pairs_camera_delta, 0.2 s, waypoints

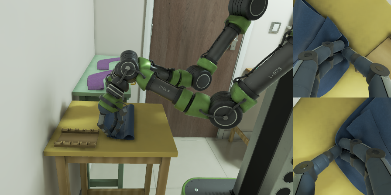R -148 43 961, -8 91 41, 85 28 -44, 0, tips 0 -9 146, 12 4 148, -12 3 147. L -134 126 781, -8 91 41, -79 19 -58, 0, tips 0 9 147, 12 -5 148, -12 -5 148. Base. Camera 465, 8 -91 -41

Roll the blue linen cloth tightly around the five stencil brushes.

R: position x=+7 y=-10 z=-5 rotation rx=+0.0 ry=-0.2 rz=-0.2 thumb thumb_x=+0 thumb_y=+19 thumb_z=-11 index index_x=+0 index_y=-16 index_z=-9 middle middle_x=+0 middle_y=-15 middle_z=-8 | L: position x=+8 y=-10 z=-4 rotation rx=-0.1 ry=+0.4 rz=+0.3 grip=+1 thumb thumb_x=+0 thumb_y=-22 thumb_z=-12 index index_x=+0 index_y=+16 index_z=-9 middle middle_x=+0 middle_y=+17 middle_z=-9 | base forward=+0 left=+0 turn_left=+0.0
